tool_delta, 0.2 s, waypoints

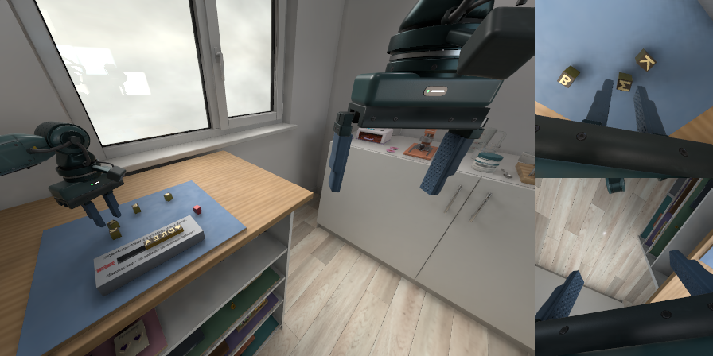R 149 115 198, 0 100 0, -100 0 6, 110. L -412 310 356, 0 100 0, -33 0 -94, 28. Base. Camera 358, 0 48 88, 100 0 0

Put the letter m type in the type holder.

L500500510 B500500500
